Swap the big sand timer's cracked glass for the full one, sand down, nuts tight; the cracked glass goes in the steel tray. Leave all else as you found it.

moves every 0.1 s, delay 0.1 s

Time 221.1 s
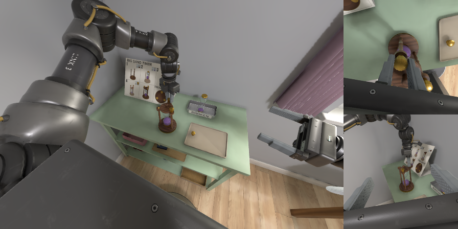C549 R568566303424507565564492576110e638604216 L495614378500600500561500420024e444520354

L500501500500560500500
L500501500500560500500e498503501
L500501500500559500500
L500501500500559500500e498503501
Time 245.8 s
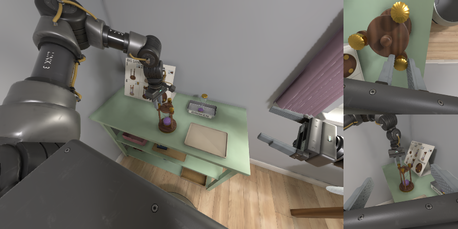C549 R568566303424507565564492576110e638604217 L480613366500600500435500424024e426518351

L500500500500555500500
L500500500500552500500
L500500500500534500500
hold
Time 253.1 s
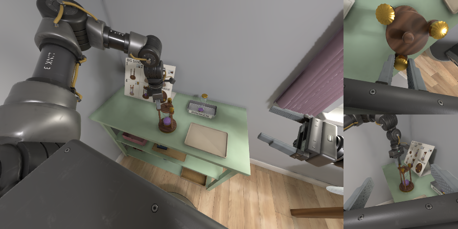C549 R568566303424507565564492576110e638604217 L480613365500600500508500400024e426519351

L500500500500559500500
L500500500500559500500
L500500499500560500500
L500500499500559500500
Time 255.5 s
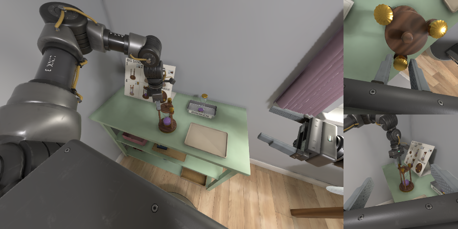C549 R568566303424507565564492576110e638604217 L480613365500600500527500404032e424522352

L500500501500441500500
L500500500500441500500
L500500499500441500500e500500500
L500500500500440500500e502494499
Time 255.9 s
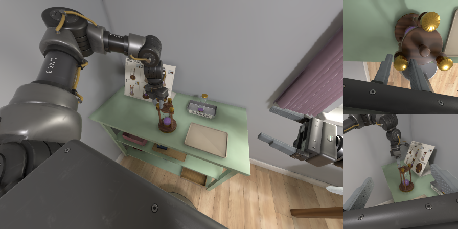C549 R568566303424507565564492576110e638604217 L480614365500600500590500456032e424524353

L500499500500441500500
L500500499500441500500
L500500500500441500500
L500500500500442500500e502496499
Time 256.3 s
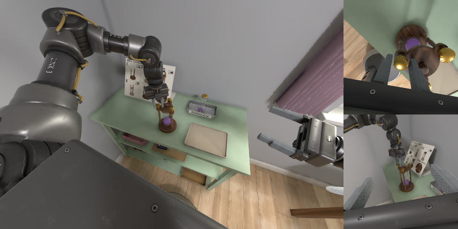C549 R568566303424507565564492576110e638604216 L480614365500600500593500537032e424524353

L499500500500441500500e503492498
L500499500500441500500
L500499499499440500500
L500500500499441500500e500504501
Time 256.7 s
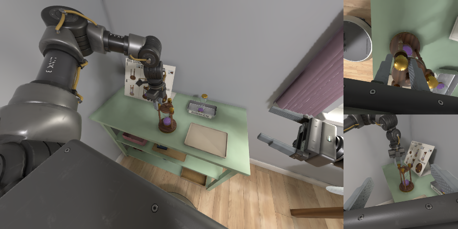C549 R568566303424507565564492576110e638604217 L480614366500600500535500594032e424524353

L499501501500441500500e502496499
L500500500500440500500e502493498
L501499499500441500500
L500499499500441500500
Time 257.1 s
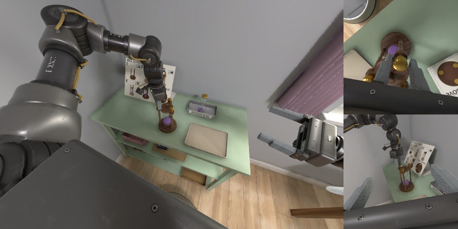C549 R568566303424507565564492576110e638604216 L480614365500600500454500589032e424523352

L499500500500441500500
L499501501500454500500e499504501
L500500500500476500500
hold
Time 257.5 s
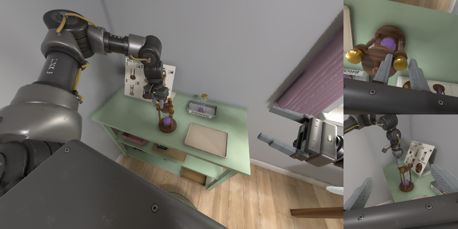C549 R568566303424507565564492576110e638604216 L480614365500600500407500537032e424525353

hold
L500500500500500500490
hold
hold
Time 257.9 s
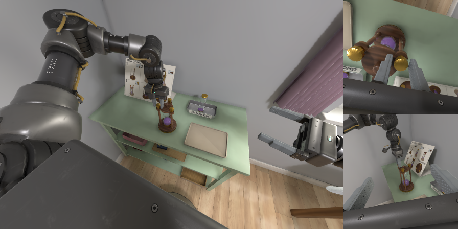C549 R568566303424507565564492576110e638604217 L480613365500600500406500534027e424525353

hold
hold
L500500500500500500497
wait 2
L500500500500524500500
L500500500500547500500
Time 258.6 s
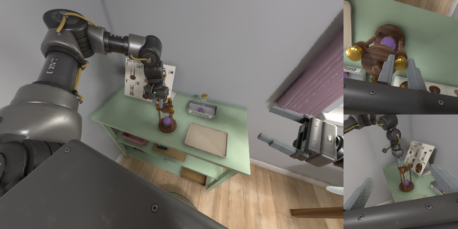C549 R568566303424507565564492576110e638604217 L480613365500600500407500537024e424525353

L500500500500558500500e502492498
L500500500500558500500
L500500500500559500500
L500500500500560500500
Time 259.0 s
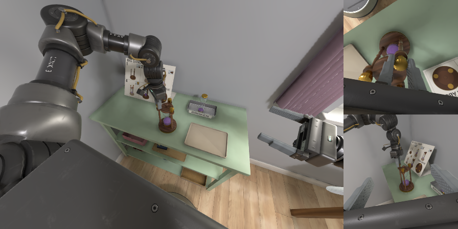C549 R568566303424507565564492576110e638604217 L480613366500600500462500592024e424523353

L501500500500560500500e503494499
L501500500500559500500
L501500499500559500500e504492498
L500500499500559500500
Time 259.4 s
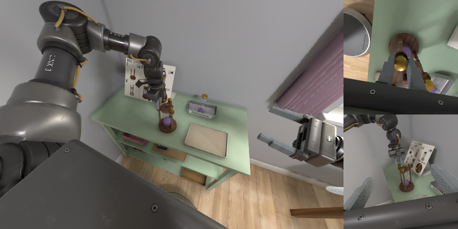C549 R568566303424507565564492576110e638604216 L480614366500600500543500590024e425521352

L500500499500560500500
L500500499500560500500e503494498
L500500499500559500500e501500500
L500500499500560500500
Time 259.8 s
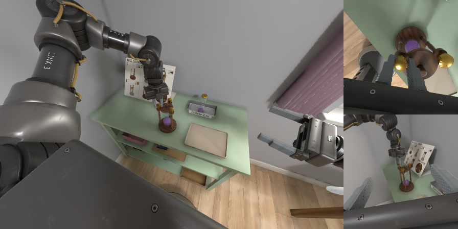C549 R568566303424507565564492576110e638604216 L480614366500600500596500529024e426519351

L500500499500559500500
L500500499500559500500
L500500499500559500500e500500500
L500500499500559500500e499504501
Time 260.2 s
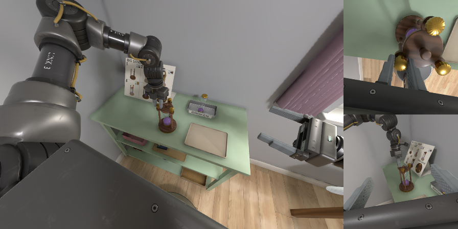C549 R568566303424507565564492576110e638604216 L480614365500600500586500448024e426518351

L500500499500560500500
L500500499500559500500
L500500500500559500500
L500500500500559500500e499503501
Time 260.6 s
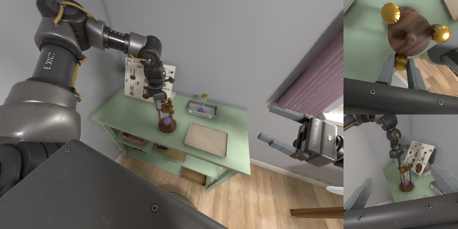C549 R568566303424507565564492576110e638604217 L480614365500600500519500402024e426519351

L500500500500560500500
L500500500500559500500
L500500500500560500500
L500500500500560500500e503493498
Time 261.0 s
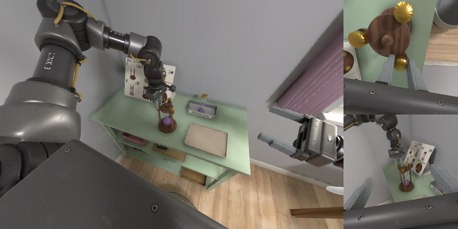C549 R568566303424507565564492576110e638604217 L480614365500600500440500420024e426519351

L500500500500559500500
L500500500500555500500
L500500500500536500500
hold
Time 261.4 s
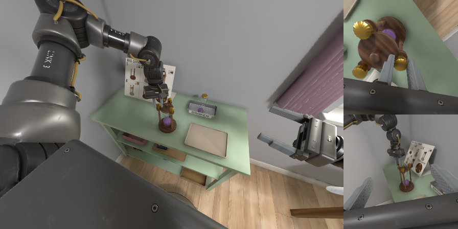C549 R568566303424507565564492576110e638604217 L480614365500600500401500486024e427517351

L500500500500503500500
hold
hold
L500500500500499500508
hold
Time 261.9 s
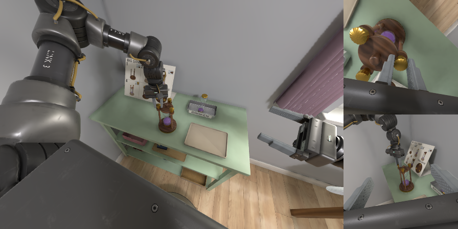C549 R568566303424507565564492576110e638604216 L480614365500600500400500493024e427516351

L500500500500500500500
hold
L500500500500488500500
L500500500500465500500e500500500
